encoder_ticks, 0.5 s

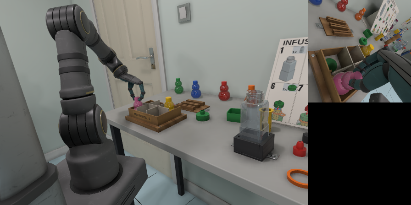R joints -29 7 -6 108 -34 82 121, 407 34 95, 0 0 -100, 2 -100 0, 15, tips 13 23 104, 18 51 106, 3 52 105. Torso joints 407. Base. Camera -290 -384 314, 86 42 -29, 40 -91 -13
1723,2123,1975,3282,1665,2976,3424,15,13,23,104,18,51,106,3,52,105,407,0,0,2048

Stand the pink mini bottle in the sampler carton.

1722,2124,1976,3285,1665,2972,3427,0,14,41,98,17,38,100,4,46,103,407,0,0,2048
